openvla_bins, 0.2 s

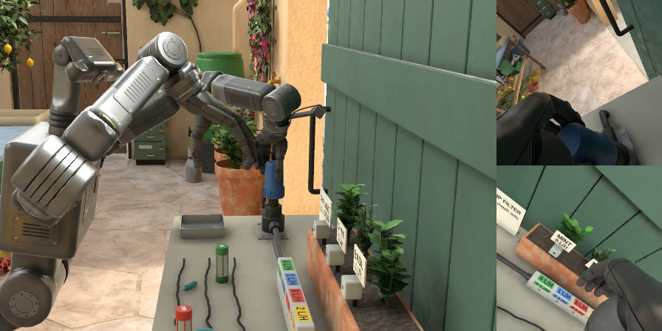R -49 -7 1164, 0 97 23, 100 -1 6, 76, tips 15 1 124, 21 92 125, 4 92 125, -12 92 122, -28 96 106. L 69 18 1601, -1 97 23, 21 23 -95, 40, tips 16 -19 124, 21 -74 125, 4 -74 125, -13 -68 121, -27 -70 109. Base. Camera 548, 0 -97 -23

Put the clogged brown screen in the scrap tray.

137 128 164 128 133 128 141 128 135 128 128 122 128 128 122 128 128 121 128 128 121 130 127 98 124 128 131 129 67 128 128 128 128 128 128 128 128 128 128 128 128 128 128 128 128 128 128
